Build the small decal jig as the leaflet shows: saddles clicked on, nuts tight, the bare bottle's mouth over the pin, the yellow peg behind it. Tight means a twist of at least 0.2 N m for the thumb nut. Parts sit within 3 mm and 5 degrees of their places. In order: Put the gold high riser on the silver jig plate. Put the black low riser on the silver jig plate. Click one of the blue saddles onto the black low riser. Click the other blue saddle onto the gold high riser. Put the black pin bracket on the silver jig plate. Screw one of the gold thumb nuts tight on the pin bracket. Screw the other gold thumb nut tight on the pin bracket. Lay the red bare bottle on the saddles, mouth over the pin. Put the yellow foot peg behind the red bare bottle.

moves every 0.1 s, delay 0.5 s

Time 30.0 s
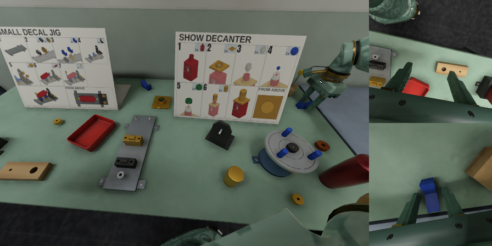C550 R636598356499600500502500600044e629535284 L408557266500600500400500507070e371518207

R501499499500500500470
R500499500
hold
hold
hold
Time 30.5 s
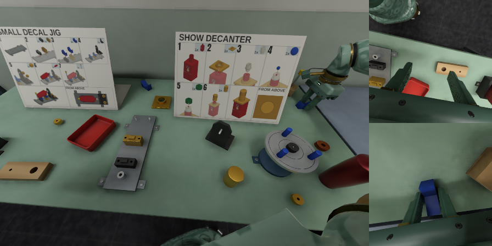C550 R636599356499600500502500600023e629535284 L408557266500600500400500507070e371518207

R499482499
R497464498
R489452492
R480448486
R469452479
R460460474499501500500
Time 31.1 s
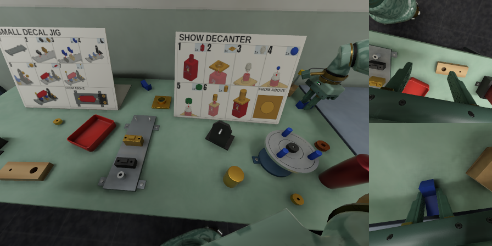C550 R636598356499600500502500600024e629534284 L408557266500600500400500507070e371518207

R454470469
R450477466
R448484464
R447489464499501501500
R447493464
